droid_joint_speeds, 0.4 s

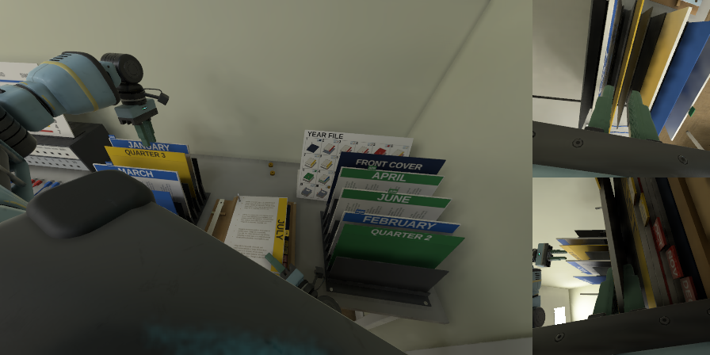R joints 11 2 -42 82 96 -31 -14, 322 154 63, 30 95 -9, 5 -11 -99, 7. L joints 121 80 -109 71 95 -101 -77, 367 642 323, -15 -6 -99, -91 -37 16, 21. Torso joints 503. Base. Head 30 45. Camera 103 41 681, 61 35 -71, 50 -87 0

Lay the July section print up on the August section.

[0.00, 0.01, -0.01, 0.01, -0.01, 0.01, 0.03, 0.82, -0.22, 0.07, -0.04, 0.12, 0.03, 0.27, 0.04, 0.81, 0.000, 0.000, 0.000, 0.000, 0.00, 0.00]
